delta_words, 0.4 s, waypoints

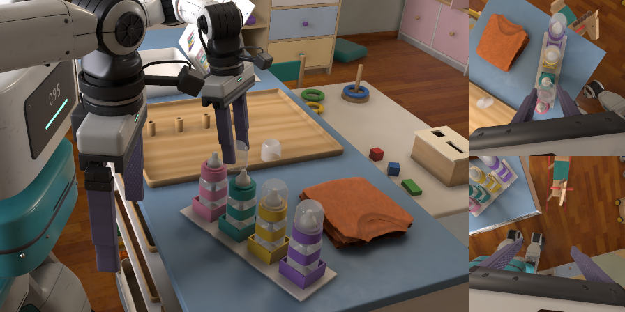R -118 437 545, 0 100 0, -6 0 -100, 128. L 32 559 942, 15 99 -8, -46 0 -89, 49. Base. Camera 760, 3 52 85, 100 -5 0

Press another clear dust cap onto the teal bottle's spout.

R right 0 L right 18 down 35 near 9 tipaway 0 close 3 B500500500
